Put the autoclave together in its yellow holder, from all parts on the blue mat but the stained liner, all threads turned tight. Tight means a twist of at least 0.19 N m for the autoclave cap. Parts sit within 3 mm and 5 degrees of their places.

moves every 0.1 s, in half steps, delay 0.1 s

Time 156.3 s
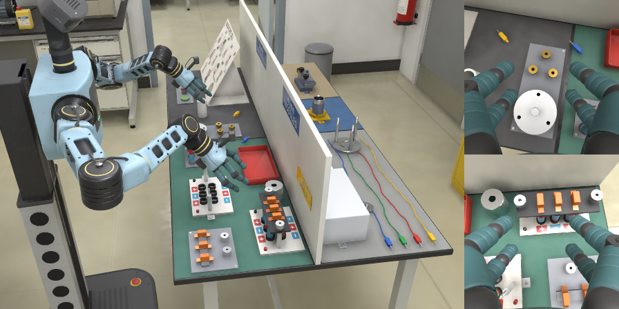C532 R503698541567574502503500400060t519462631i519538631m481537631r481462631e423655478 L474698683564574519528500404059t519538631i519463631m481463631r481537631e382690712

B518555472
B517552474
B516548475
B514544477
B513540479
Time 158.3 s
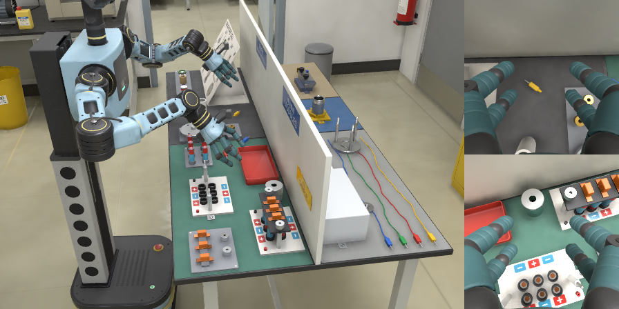C532 R502698569566574490485500401060t519462631i519538631m481537631r481462631e412655519 L499698714567574507510500400059t519538631i519463631m481463631r481537631e411690757

R541554515498510496500 L466512500498468500500e506498498
R553568520498514494500 L460516501498460502500e514486505
R557574522498514494500 L454518503498454502500e520480505
R555570522498514494500 L452518503500452502500e526480502
R543558517498512494500 L452518503500452502500e528484498
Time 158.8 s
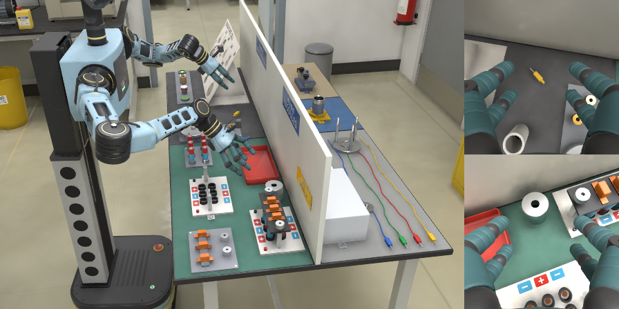C532 R512711572567572484477500403069t519457631i519543631m481543631r481458631e426662525 L491701714562575524536499407058t519537631i519463631m481463631r481537631e414688758

R529540512 L452518503500452502500e532486494
R514524507500504498500 L452518501498454502500e536474499
R506508502500502498500 L452518499498454502500e553428512
R500502502 L452518501498454502500e563386519
L454518505500452504500e567370513
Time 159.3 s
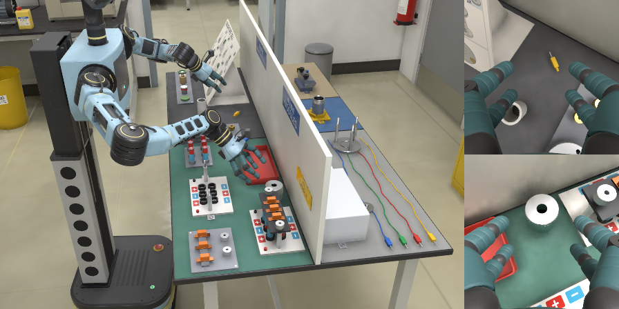C532 R517718574568571480472500404069t519457631i519543631m481543631r481457631e430665529 L481705714552575541563499423058t519537631i519463631m481463631r481537631e420682758

L451518509500450504500e560380500
L451518511498450504500e551400486
L453518509498450504500e543422481
L455516507498454504500e536442479
L464514503498462504500e528464480
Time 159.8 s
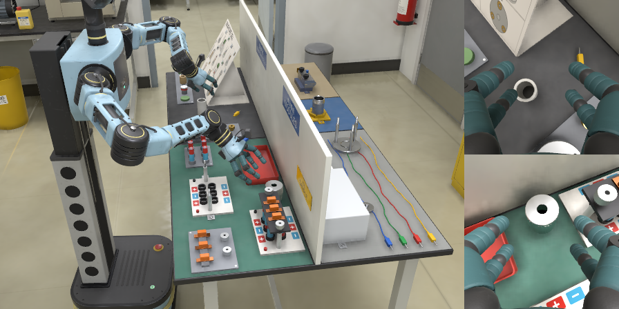C532 R517718574568571480472500404069t519457631i519543631m481543631r481457631e430665529 L471709716533576556587499450058t519537631i519463631m481463631r481537631e432659758

L472510502500472504500e519480485
L482506501500482502500e513490489
hold
L496500500
hold
